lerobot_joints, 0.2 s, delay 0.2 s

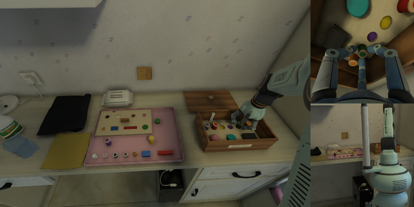R joints 28 26 96 10 46 -44, 456 -237 46, 7 1 -100, 98 18 7, 31, tips 0 -24 146, 20 12 146, -21 11 147. Torso joints 208. Base. Head -3 46. Camera 57 206 617, 70 -3 -72, -5 -100 0
{"j1.pos": 27.8, "j2.pos": 26.2, "j3.pos": 95.7, "j4.pos": 9.6, "j5.pos": 46.2, "j6.pos": -43.9, "grip.pos": 22, "thumb_x.pos": 0.0, "thumb_y.pos": -23.7, "thumb_z.pos": 146.3, "index_x.pos": 19.8, "index_y.pos": 11.6, "index_z.pos": 146.2, "middle_x.pos": -20.6, "middle_y.pos": 11.3, "middle_z.pos": 146.6, "t1.pos": 207.7, "forward.pos": 0.0, "left.pos": 0.0, "turn_left.pos": 0.0, "pan.pos": -2.8, "tilt.pos": 45.7}

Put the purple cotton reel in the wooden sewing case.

{"j1.pos": 27.8, "j2.pos": 25.0, "j3.pos": 95.3, "j4.pos": 9.4, "j5.pos": 47.9, "j6.pos": -43.7, "grip.pos": 26, "thumb_x.pos": 0.0, "thumb_y.pos": -26.2, "thumb_z.pos": 146.5, "index_x.pos": 22.4, "index_y.pos": 13.1, "index_z.pos": 146.3, "middle_x.pos": -23.4, "middle_y.pos": 12.8, "middle_z.pos": 146.7, "t1.pos": 207.7, "forward.pos": 0.0, "left.pos": 0.1, "turn_left.pos": 0.0, "pan.pos": -2.9, "tilt.pos": 45.7}
